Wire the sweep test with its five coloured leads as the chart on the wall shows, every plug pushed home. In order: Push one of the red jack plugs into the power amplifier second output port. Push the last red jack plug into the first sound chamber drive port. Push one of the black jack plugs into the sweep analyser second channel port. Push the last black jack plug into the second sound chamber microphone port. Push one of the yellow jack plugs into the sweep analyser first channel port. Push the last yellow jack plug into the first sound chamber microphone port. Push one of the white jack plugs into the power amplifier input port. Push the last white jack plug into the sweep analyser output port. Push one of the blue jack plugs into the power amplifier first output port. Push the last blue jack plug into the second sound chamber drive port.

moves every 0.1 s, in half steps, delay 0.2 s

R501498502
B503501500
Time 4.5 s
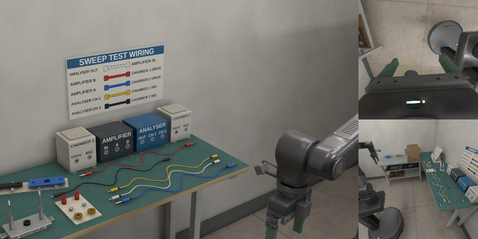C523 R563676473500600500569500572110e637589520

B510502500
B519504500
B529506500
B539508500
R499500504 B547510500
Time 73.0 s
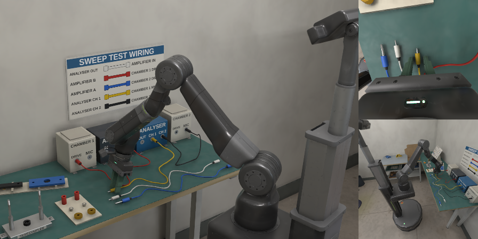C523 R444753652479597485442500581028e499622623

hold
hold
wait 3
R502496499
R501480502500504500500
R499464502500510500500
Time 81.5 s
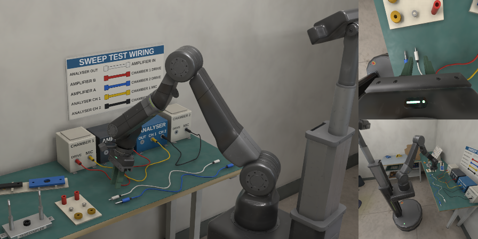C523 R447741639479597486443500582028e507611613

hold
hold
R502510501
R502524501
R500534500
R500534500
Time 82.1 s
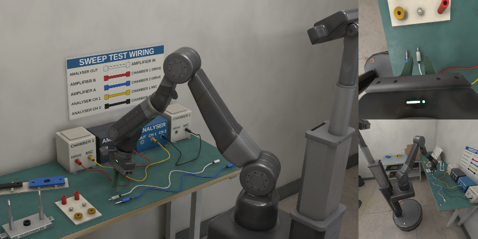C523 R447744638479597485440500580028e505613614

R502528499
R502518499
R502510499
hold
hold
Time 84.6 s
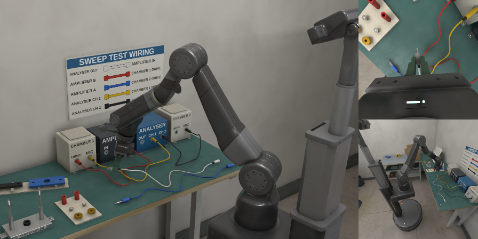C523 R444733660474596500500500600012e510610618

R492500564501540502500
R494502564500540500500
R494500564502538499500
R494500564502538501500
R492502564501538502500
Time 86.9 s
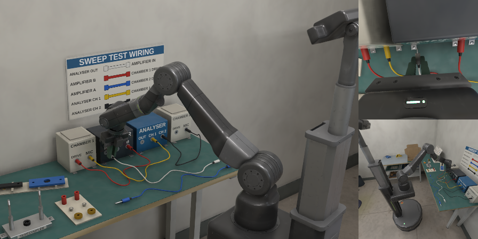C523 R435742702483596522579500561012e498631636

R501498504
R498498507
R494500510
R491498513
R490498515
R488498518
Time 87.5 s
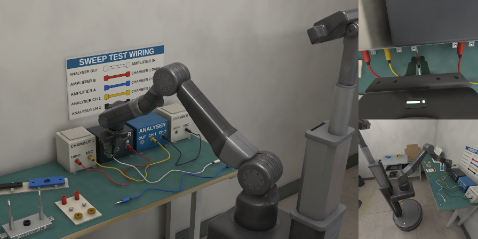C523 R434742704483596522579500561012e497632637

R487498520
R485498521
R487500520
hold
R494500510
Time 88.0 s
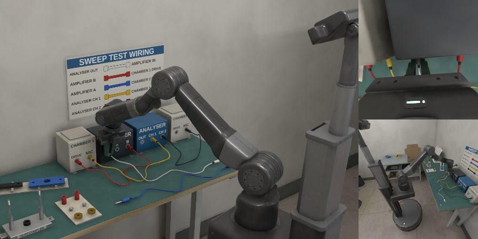C523 R432742707484597520579500561012e495636639

R497500505
R502500499
R505500497
R505498497
hold
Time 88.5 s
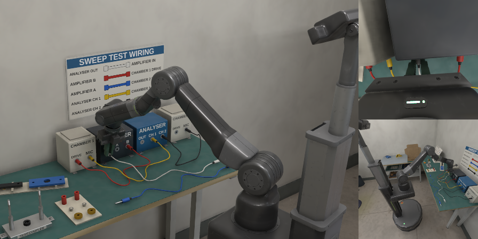C523 R432742707484596521579500561012e496636639

hold
R505498497500500500516
hold
hold
hold
hold
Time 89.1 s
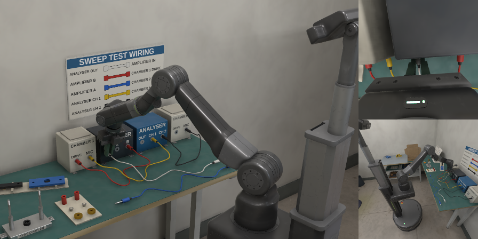C523 R432742707483596522579500561015e496635639

hold
R503488497500502500500
R508468492
R529452490500510500500
R556450492500522500500
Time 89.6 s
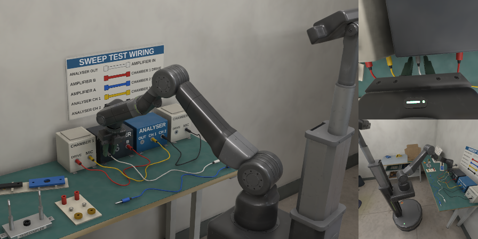C523 R432741706483596522580500560028e497634638

R580460498500532500500
R594476504499536498500
R599490507499536498500
R600498509500536500500
R600500509500536500500
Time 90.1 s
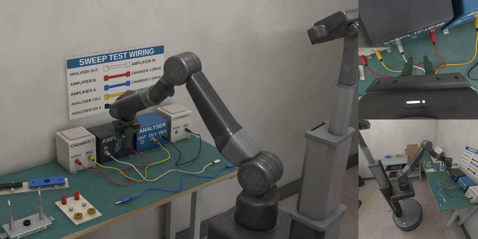C523 R451731706489596525592500539028e506622635

R600500509500536500500
R600500509500538500500
R600498509499538498500
R600500509499536498500
R600500509500536500500
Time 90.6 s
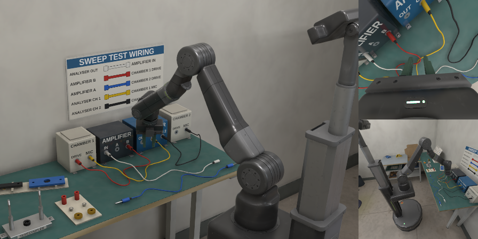C523 R475731708497596527600500509028e517614636

R600500509500536500500
R600500509500536500500
R600500509500536500500
R598498509500536500500
R597500508498536499500
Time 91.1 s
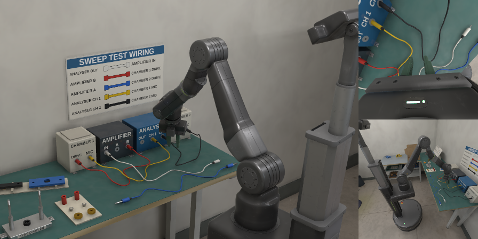C523 R505732711507596526596500471028e528609639

R599502507499536498500
R600506509500536500500
R598510509500536500500
R593522507500536500500
R584534507500536500500
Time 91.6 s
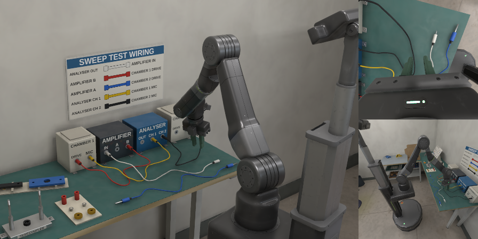C523 R531733714515597521581500441028e538607643

R567542505499530498500
R544542501499522498500
R522528498502514499500
R510512497
hold
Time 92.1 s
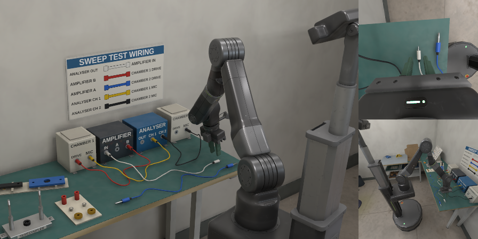C523 R549743716520597515562500421028e544611652

hold
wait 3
R498498499
hold
hold
hold
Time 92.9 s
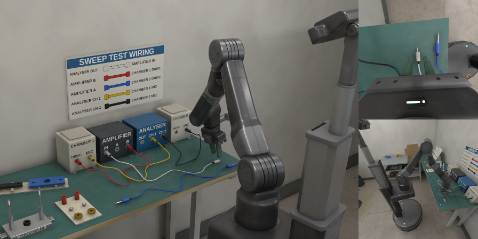C523 R549743716521597516561500421028e544612653

R501510498
R501522498
R501532498
R501534498
R501528496
R499520496
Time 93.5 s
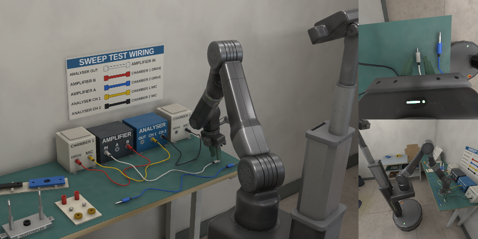C523 R549748716521597516561500420028e543615656

hold
R499502498
hold
R501498498500500500472
hold
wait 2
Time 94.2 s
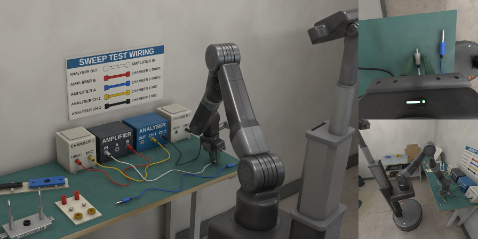C523 R549753716521597516561500421028e542618659

hold
hold
R498488499500498500500
R496470499500494500500
R490454501500486500500
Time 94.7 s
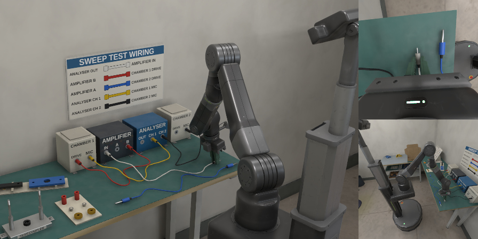C523 R549753716521597516561500421012e542618659

R484442500500476500500
R473440501500468500500
R460446504500464500500
R446456506500464500500
R437468506500464500500
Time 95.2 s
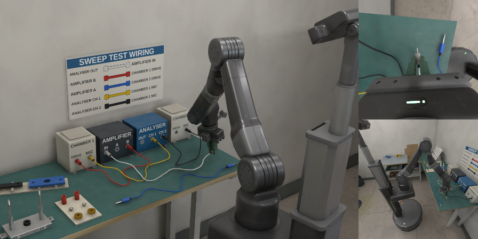C523 R544739716517597520576500435012e543610651

R436478507502464499500
R432488510502464499500
R430494508500464500500
R430498508500464500500
R432500508501464502500
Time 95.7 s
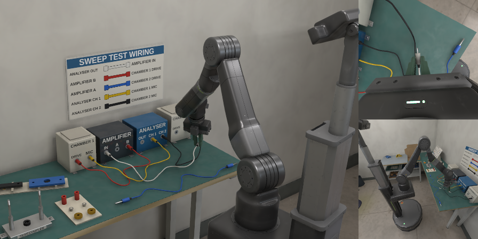C523 R527733719510596525593500464012e539608645

R432500508501464502500
R432500508500464500500
R432500508500464500500
R430500508501464502500
R430500508501464502500
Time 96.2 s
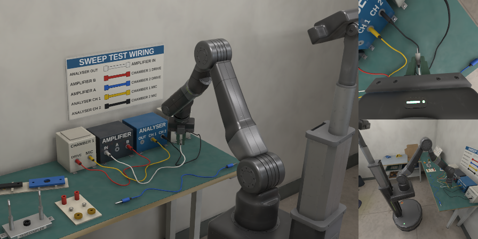C523 R508734722501596526600499498012e532611646

R432500508500464500500
R432500508502464499500
R432502510502466501500
R431506512501466502500
R436514515500464500500
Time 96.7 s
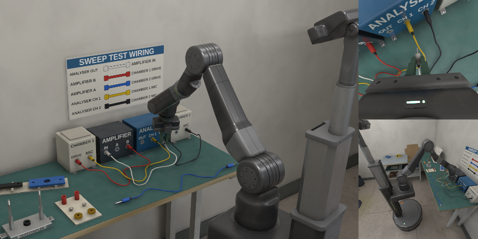C523 R489734724492596526595499531012e524616647

R443522519500464500500
R458528519501472502500
R474528519501480502500
R487520514501488502500
R495508505
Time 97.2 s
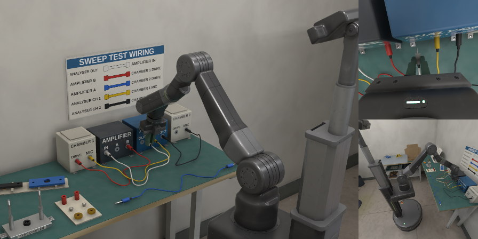C523 R474740729484596522582500558012e517625651

hold
hold
hold
R499498502
R496496507
R492498510
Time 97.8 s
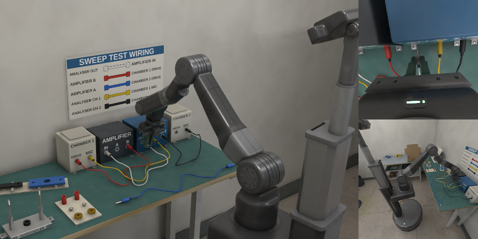C523 R472742731483596522580500561012e516628654

R492498510
R489498513
R486498516
R485498521
R483498523
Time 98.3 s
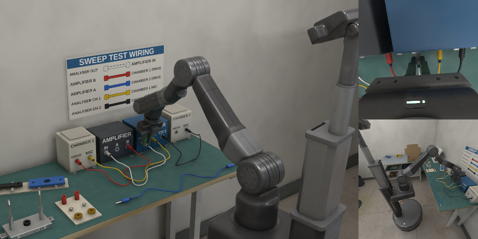C523 R470742734483596521580500561012e515630655

R483498523
hold
R492498510
R497498505
R500498500
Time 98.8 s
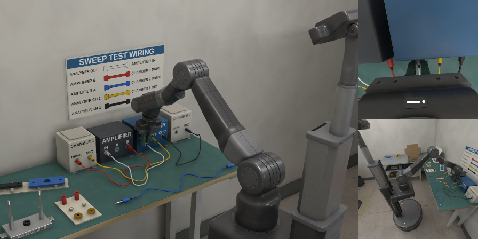C523 R469742736485597519579500561012e514633657

R503498497
R503498495
hold
hold
R503496497500500500517
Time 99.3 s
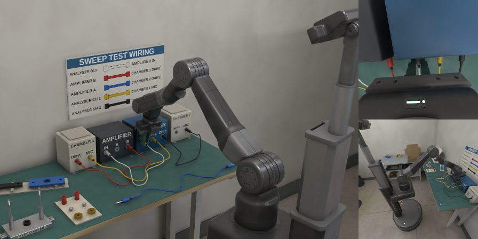C523 R469742736483596522580500561012e514632656

hold
hold
hold
hold
R499500498
R502488493
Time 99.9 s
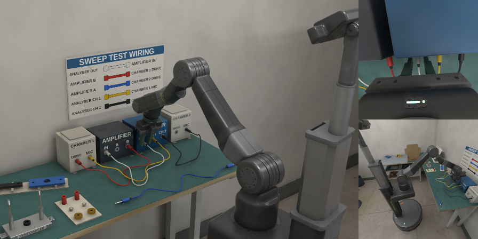C523 R469742735483596522580500561029e515631656

R505466488500498500500
R506452469500488500500
R504452443500474500500
R498460422500466500500
R493476411499462498500
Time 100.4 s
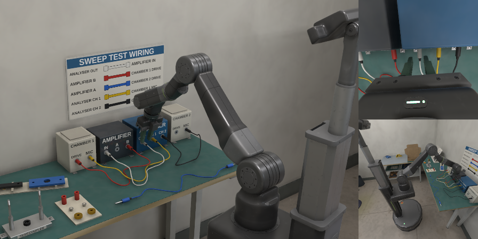C523 R470735731482596521575500566029e517627653

R490492406499462498500
R488498406500462500500
R488500406500462500500
R488500406498462501500
R488500406498462501500
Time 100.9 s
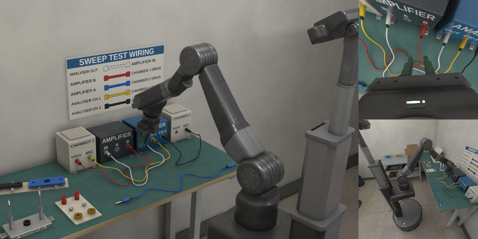C523 R468731707476596514548500588029e519615640

R488500406499462498500
R488500406499462498500
R488500406500460500500
R488500406498460501500
R488500406498462501500
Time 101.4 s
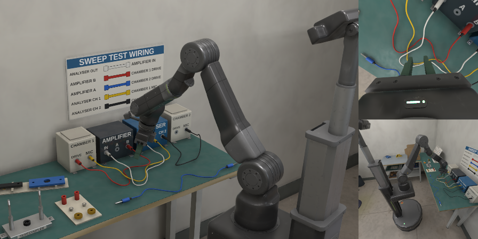C523 R464731681474596504514499599029e520608629

R490500406500462500500
R490502406499462498500
R488506408499462498500
R488512408498462501500
R489522412498462501500
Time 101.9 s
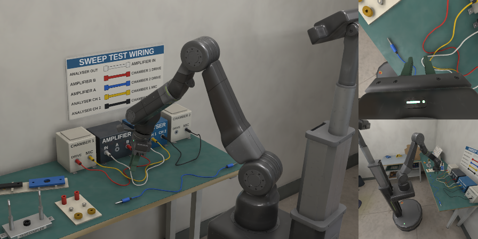C523 R460732656475597494477500597029e519604618

R491534420500462500500
R493542436500468500500
R497540457500476500500
R498528478500486500500
R500512492
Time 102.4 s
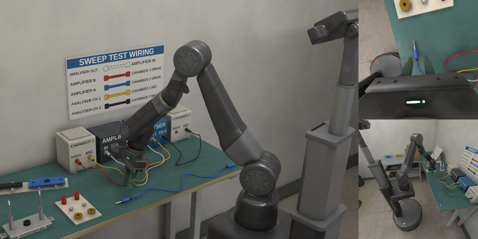C523 R458740635478597487447500585029e513606611

hold
hold
hold
hold
hold
R504500501
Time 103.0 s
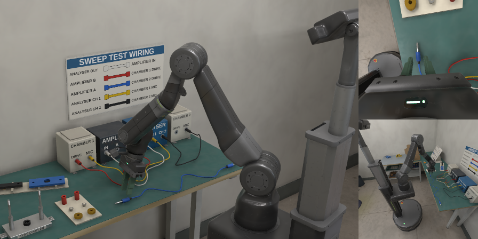C523 R457743633479597486443500582029e510608611

hold
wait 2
R502510499
R502522499
R502532499
R502534499
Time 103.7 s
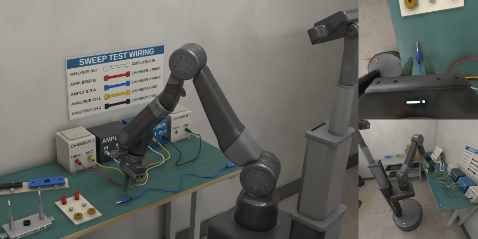C523 R458744633479597486443500582029e509609611

R501528498
R502518499
R502510499
hold
R502498499
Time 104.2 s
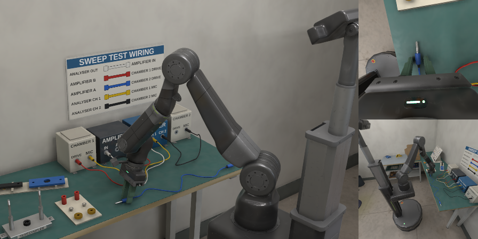C523 R458753633479597486443500582029e504613613

R502498499500500500471
R502498499
hold
hold
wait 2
R502494499
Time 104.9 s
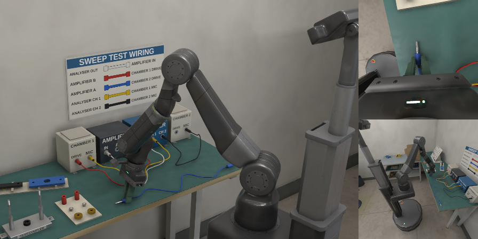C523 R457753633479597486443500582014e504614613

R501478504500504500500
R502460508498510501500
R502446516498522501500
R500438525501532502500
R499442537500536500500
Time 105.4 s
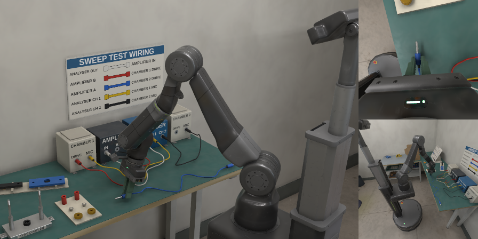C523 R457747635478597486448501586014e507611613

R497452550500538500500
R496466563500538500500
R497476569500538500500
R496486571501538502500
R496494571502538501500
